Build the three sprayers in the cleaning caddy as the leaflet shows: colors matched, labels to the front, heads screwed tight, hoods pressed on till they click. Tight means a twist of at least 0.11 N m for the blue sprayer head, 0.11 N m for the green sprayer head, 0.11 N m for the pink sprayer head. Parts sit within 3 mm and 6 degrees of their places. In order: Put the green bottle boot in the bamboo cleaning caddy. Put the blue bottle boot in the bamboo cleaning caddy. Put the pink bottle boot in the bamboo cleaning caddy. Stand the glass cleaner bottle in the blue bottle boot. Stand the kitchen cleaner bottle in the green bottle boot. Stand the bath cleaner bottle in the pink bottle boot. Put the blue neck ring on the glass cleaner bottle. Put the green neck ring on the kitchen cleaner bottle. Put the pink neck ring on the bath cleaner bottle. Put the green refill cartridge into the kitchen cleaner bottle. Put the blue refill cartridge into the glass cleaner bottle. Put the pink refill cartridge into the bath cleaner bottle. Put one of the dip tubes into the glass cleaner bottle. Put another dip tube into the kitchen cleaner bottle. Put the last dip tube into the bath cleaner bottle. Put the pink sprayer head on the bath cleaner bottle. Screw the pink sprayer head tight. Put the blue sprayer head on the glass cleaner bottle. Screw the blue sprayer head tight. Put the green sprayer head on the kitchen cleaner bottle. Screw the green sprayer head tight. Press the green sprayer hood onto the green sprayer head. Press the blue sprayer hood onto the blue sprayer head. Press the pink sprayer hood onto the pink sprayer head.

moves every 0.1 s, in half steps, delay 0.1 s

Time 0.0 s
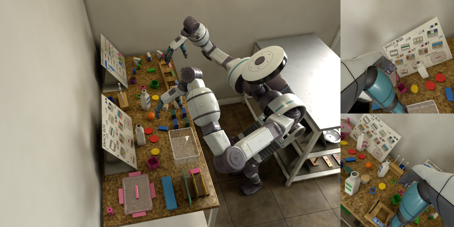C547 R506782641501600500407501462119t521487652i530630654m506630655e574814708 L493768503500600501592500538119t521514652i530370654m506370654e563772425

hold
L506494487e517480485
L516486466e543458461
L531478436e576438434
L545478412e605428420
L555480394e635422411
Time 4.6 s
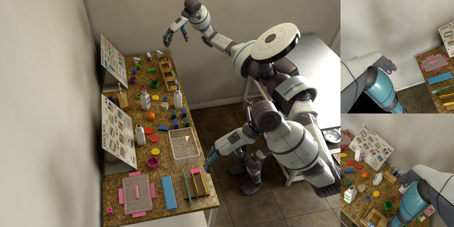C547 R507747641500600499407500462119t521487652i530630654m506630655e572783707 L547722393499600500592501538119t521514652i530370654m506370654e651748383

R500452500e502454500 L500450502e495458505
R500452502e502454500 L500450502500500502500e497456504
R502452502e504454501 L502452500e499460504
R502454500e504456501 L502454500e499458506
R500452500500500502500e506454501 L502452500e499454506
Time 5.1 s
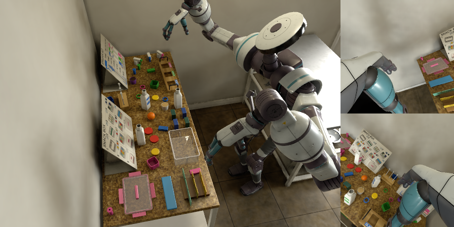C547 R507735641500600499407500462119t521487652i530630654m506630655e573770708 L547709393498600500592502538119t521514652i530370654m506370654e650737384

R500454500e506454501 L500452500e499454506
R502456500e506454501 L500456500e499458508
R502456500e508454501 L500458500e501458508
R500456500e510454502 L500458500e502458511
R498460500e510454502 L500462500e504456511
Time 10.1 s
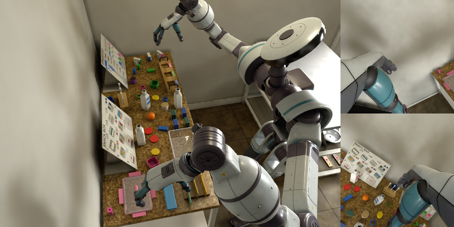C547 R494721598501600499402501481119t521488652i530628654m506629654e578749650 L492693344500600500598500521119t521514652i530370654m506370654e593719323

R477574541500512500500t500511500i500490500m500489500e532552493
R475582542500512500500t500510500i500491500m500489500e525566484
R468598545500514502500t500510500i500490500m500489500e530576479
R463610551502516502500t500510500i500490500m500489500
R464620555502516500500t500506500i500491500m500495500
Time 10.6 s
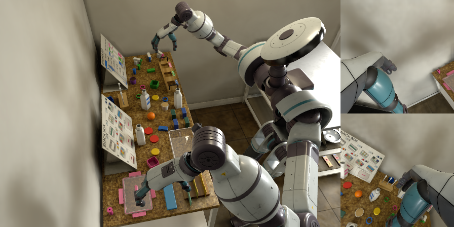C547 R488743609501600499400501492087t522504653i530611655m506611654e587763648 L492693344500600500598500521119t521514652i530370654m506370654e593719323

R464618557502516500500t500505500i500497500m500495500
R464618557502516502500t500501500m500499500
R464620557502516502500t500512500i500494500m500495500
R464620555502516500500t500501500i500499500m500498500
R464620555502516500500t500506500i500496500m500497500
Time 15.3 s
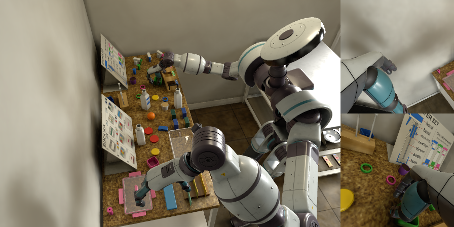C547 R464840647500600500405501532024t521532653i530576655m506579655e600801625 L492693344500600500598500521119t521514652i530370654m506370654e593719323

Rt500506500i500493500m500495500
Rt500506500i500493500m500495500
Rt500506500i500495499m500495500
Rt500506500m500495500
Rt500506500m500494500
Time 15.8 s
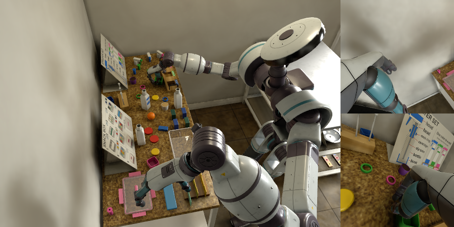C547 R464840647500600500405501532007t522541654i530565655m506571655e600801625 L492693344500600500598500521119t521514652i530370654m506370654e593719323

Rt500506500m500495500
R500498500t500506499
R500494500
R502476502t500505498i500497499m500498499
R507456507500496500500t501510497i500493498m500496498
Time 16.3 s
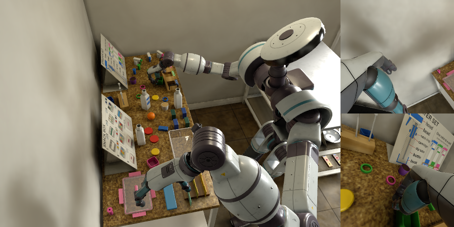C547 R464840647500600500405501532000t522548653i530565655m506565655e600800626 L492693344500600500598500521119t521514652i530370654m506370654e593719323

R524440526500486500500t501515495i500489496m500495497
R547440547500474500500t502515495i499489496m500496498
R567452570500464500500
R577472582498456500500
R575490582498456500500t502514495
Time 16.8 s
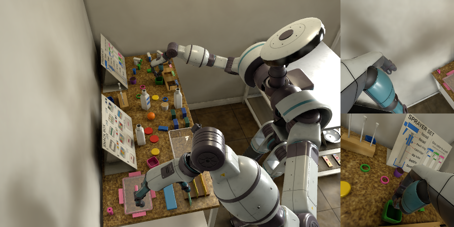C547 R472827656500600501401500516000t521551652i530564655m506561653e607793633 L492693344500600501598500521119t521514652i530370654m506370654e593719323

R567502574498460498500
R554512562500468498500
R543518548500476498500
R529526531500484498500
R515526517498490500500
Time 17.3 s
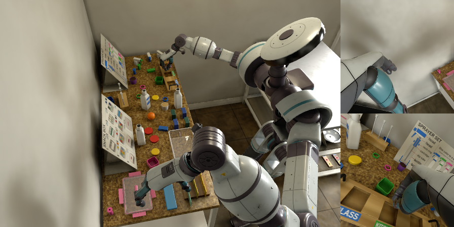C547 R489827673500600500401500484000t521551652i529564655m506561653e616787637 L492693344500600500598500521119t521514652i530370654m506370654e593719323

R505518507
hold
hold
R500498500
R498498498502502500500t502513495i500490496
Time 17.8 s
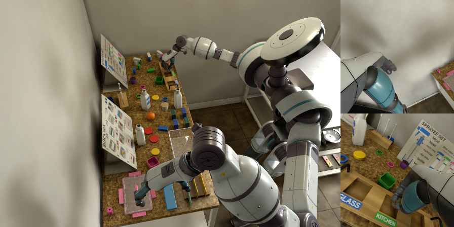C547 R491831675500600499402500480000t521552652i529564655m506561653e616787637 L492693344500600500598500521119t521514652i530370654m506370654e593719323

R483490481502510500500t501501499i501501499m500509502
R464482461500522498500t501478502i501519502m499526503
R443480440500532498500t501468502i500533501m499541503
R430486425500540500500t500463501i500534500m500529500
R426494421500542500500t500477499i500523498m501518498e461526479
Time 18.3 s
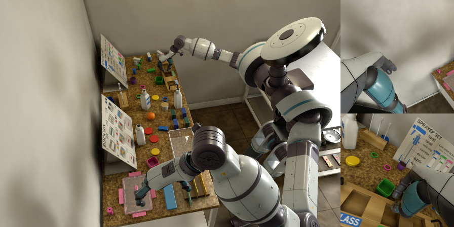C547 R484828668501600500400501493028t522535654i530581656m505586656e614788637 L492692344500600500598500521119t521514652i530370654m506370654e593719323

R432498425500540502500m501507499
R442502435502534502500
R452506447502528500500m500502500
R464510461500520500500
R476514474500512500500
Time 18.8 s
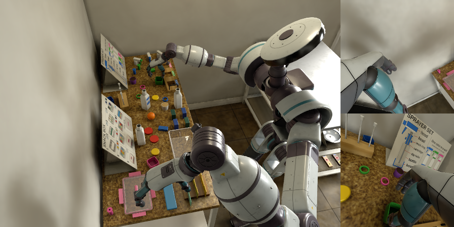C547 R467828651501600500403501526072t522512653i530604654m506604655e602793632 L492693344500600500598500521119t521514652i530370654m506370654e593719323

R488512486500506500500
hold
hold
hold
R503494505500484502500
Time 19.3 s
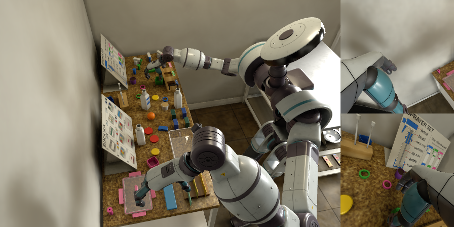C547 R464830647502600500405502532072t522512653i530604654m506605655e599795630 L492693344500600500598500521119t521514652i530370654m506370654e593719323

R507486509500466502500
R510486514500450500500
R511490516500438500500
R511494516500432500500
R511496518498430500500
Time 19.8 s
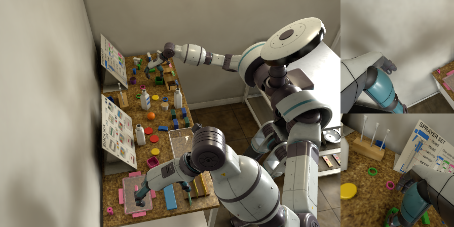C547 R466828649501600501400501500072t522512653i530604654m506605655e601788636 L492693344500600500598500521119t521514652i530370654m506370654e593719323

R511498518498428500500e467468517
R511498518498428500500
R511498516498428500500
R513498518498428500500
R513498518498428498500
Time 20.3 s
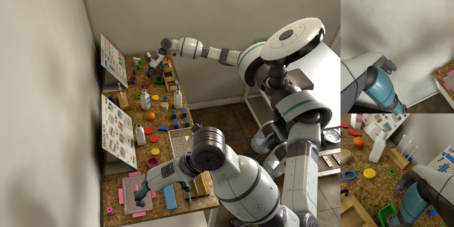C547 R469827653500600500420500440072t522512653i530604654m506605655e593780640 L492693344500600500598500521119t521514652i530370654m506370654e593719323

R513500518498430498500
R509502516498436498500
R510504514500442498500
R508504514500450498500
R508504512500458498500
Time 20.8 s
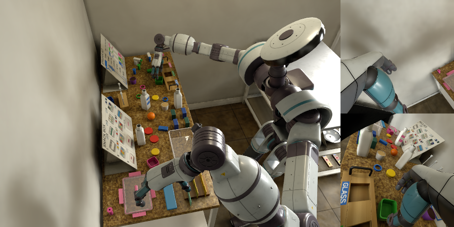C547 R472828657499600499467499406072t522512653i530604654m506605655e577771641 L492693344500600500598500521119t521514652i530370654m506370654e593719323

R507508507500468498500
R503510505500476498500
R501506504500486498500
hold
hold
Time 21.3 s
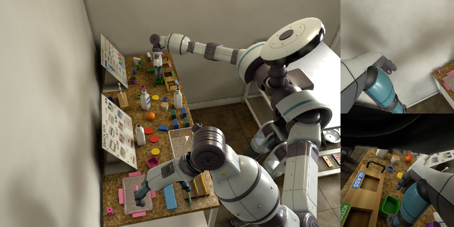C547 R473830659500600498493498400072t522512653i530604654m506605655e568768639 L492693344500600500598500521119t521514652i530370654m506370654e593719323

hold
R496514497
R492530497
R492542497
R496542501502500500500
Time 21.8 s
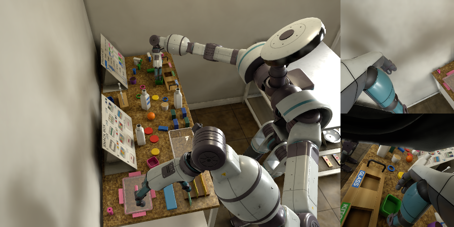C547 R472833658500600499493499400072t522512653i530604654m506605655e566769637 L492693344500600500598500521119t521514652i530370654m506370654e593719323

R500538500
R500528500
R500514500
hold
hold
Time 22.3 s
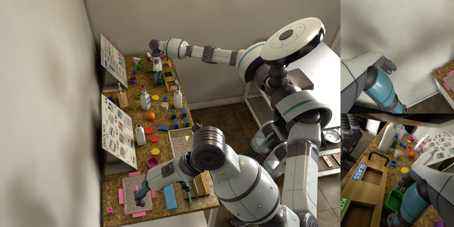C547 R472841658500600499493499400072t522512653i530604654m506605655e564772635 L492693344500600500598500521119t521514652i530370654m506370654e593719323

Rt500503500i500498500m500498500
Rt500506500i500494500m500495500
Rm500495500
Rt500505500i500495500m500495500
Rt500504500i500495500m500495500
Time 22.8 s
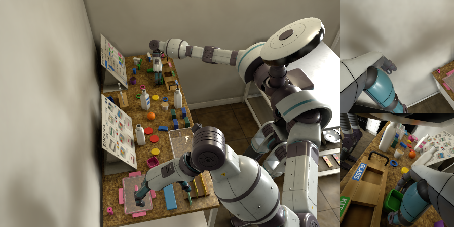C547 R472841658500600499493499400062t522517653i530598654m506600655e564772635 L492693344500600500598500521119t521514652i530370654m506370654e593719323

Rt500504500i500495500m500495500
Rt500504500i500495500m500495500
Rt500499500i500501500m500495500
Rt500503500i500499500m500499500
Rt500510499i499495499m500498499
Rt501517498i499490499m500497499
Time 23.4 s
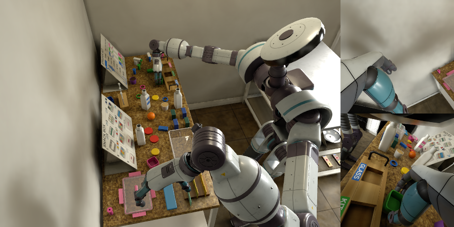C547 R472841658500600499493499400056t522518653i530595654m506595655e564772635 L492693344500600500598500521119t521514652i530370654m506370654e593719323

Rt501517498m500495499
Rt501517498i500489499m500493499
R500498500i500488498m500493498
R500494500
R500476502
R505458505500498500500
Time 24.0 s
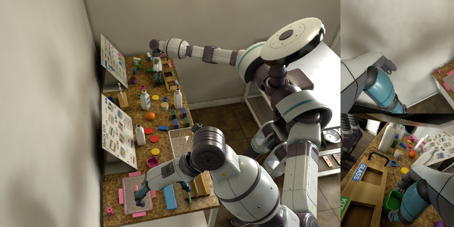C547 R472840658500600499493499400053t522520653i530593654m506594654e565772635 L492693344500600500598500521119t521514652i530370654m506370654e593719323

R521442520500490500500
R541442535500482500500
R554460550500476500500
R560486555498474498500
R554506552498476498500
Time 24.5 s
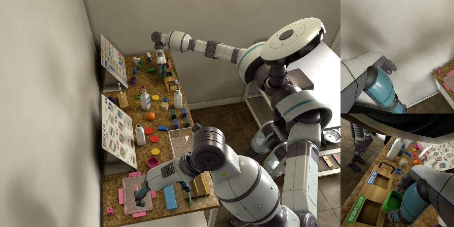C547 R481828666499600500507500400053t522520653i530593654m506594654e569765641 L492693344500600501598500521119t521514652i530370654m506370654e593719323

R545512544500480498500e504474513
R533516530500484498500e504474511
R521516520500490498500e499482506
R513514508
hold
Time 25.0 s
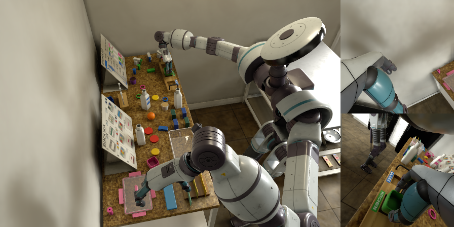C547 R490832675500600499521499402053t522520653i530593654m506594654e570760643 L492693344500600500598500521119t521514652i530370654m506370654e593719323

hold
hold
hold
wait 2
R500504498502498498500
R501506496t500517497m500494499
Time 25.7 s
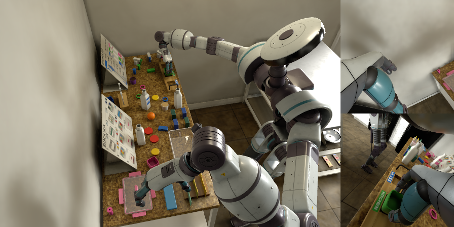C547 R490831675501600499521499402053t522520653i530593654m506594654e571760643 L492693344500600500598500521119t521514652i530370654m506370654e593719323

R500506498
R502504500
R502506500
R500506500
R500506500
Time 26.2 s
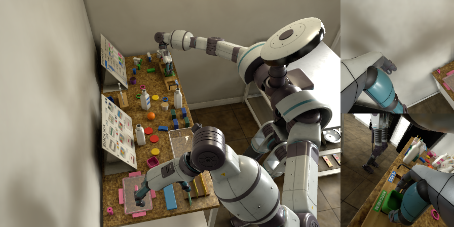C547 R490833674501600500522500402053t521520653i530593654m505594655e571760643 L492693344500600500598500521119t521514652i530370654m506370654e593719323

R500506500
R500506500
R500506500
R500508500
R500512500
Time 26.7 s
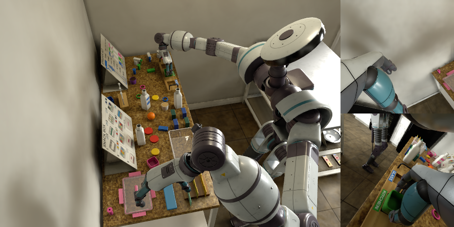C547 R490834674501600500522500402053t520520653i530593654m505594655e570761643 L492693344500600500598500521119t521514652i530370654m506370654e593719323

R500500500
R502498502
hold
hold
R502500500
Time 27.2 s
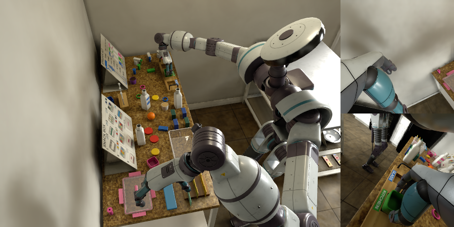C547 R490834674501600500521500402053t520520653i530593654m505594654e570761643 L492693344500600500598500521119t521514652i530370654m506370654e593719323

hold
hold
R502496500
R502490500
R502486502500500498500
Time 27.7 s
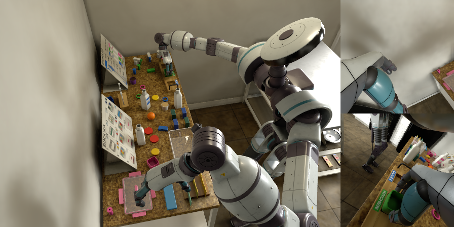C547 R490834674501600500521500402053t520520653i530593654m505594655e570761643 L492693344500600500598500521119t521514652i530370654m506370654e593719323

R502486502500502498500
R502490500t503518498i500490499
hold
hold
hold
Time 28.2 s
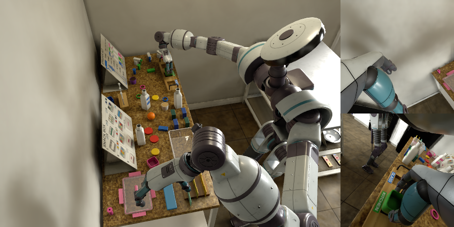C547 R491831674502600500521500402053t522520653i530593655m505594655e571760644 L492693344500600500598500521119t521514652i530370654m506370654e593719323

hold
R498502500500498502500
R498504500497496504500
R500506498
R500508500t500517497
R500508500
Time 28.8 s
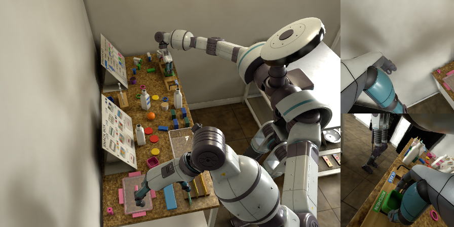C547 R490832674501600499522499403053t522521653i530594655m505594655e571760643 L492693344500600500598500521119t521514652i530370654m506370654e593719323

R500506500
R500504500
R500504500
R500506500
R500508500
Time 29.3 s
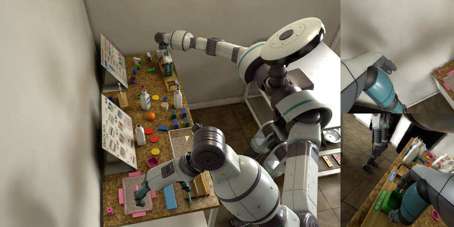C547 R490834674500600499522499403053t521520653i530593655m505594655e570761643 L492693344500600500598500521119t521514652i530370654m506370654e593719323

R500510500
R502512500
R502510500
R502508500
R500508500
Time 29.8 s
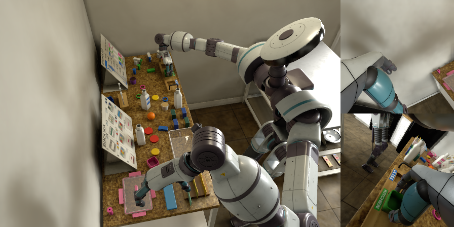C547 R490836674500600499522499402053t521520653i530593655m505594655e570762642 L492693344500600500598500521119t521514652i530370654m506370654e593719323

R500510500
R502510500
R502510500
R502508500
hold
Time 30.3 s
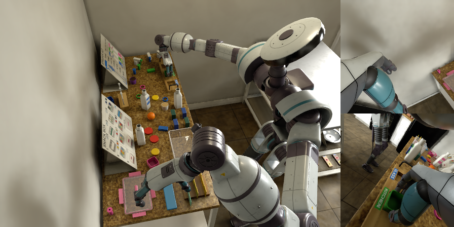C547 R490839674500600499522499402053t521520653i530593655m505594655e569763641 L492693344500600500598500521119t521514652i530370654m506370654e593719323

R502502500
hold
hold
R500500500
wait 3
Rt501513498i500492499m501496499
Rt500504500i500497500m500499500
Rt500499500i500501500m500501500
hold
Ri500501500m500501500
Rt500499500i500501500m500501500
Rt500497500i500503500m500503500
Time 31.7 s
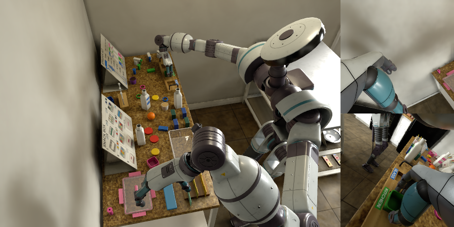C547 R490839674501600499522499403057t521518653i530595655m505596655e569763641 L492693344500600500598500521119t521514652i530370654m506370654e593719323

Rt500493500i500508500m500507500
Rt500493500i500509500m500508500
Rt500496500i500506500
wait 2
R498496500
R491476494500506500500
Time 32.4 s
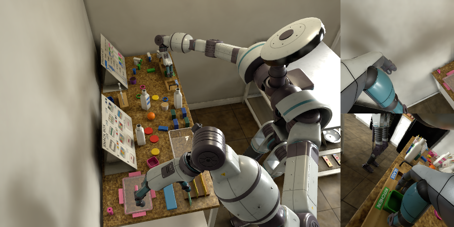C547 R490839674501600499522499403072t521512653i530604655m505604655e569763641 L492693344500600500598500521119t521514652i530370654m506370654e593719323

R480454486500516500500
R455446468502536500500
R427450449500554500500t501500500
R411454438500566500500
R406456435500570502500
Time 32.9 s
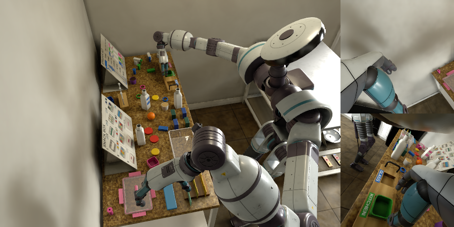C547 R481829668501600500499500400072t521512653i530604655m505604655e571762643 L492692344500600500598500521119t521514652i530370654m506370654e593719323

R406460435499570504500
R406460435497570504500e511514498
R406460435497570504500e506510499
R406460435499570504500
R406462435499570504500
